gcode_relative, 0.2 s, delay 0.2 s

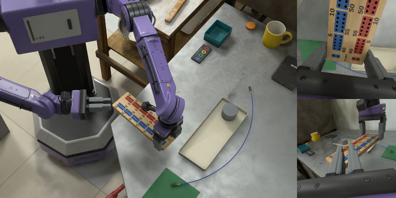R 499 136 187, 20 98 0, 98 -20 0, 12. L 648 309 136, 0 -1 -100, -54 84 -1, 80. Camera 1282 78 1485, -51 13 -85, 24 97 1

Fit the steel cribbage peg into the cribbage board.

T1 G91 G1 X-0.4 Y-1.1 Z1.2
T2 G91 G1 X-13.0 Y5.8 Z-4.3 A0.1 B-0.3 C7.7 S69.5
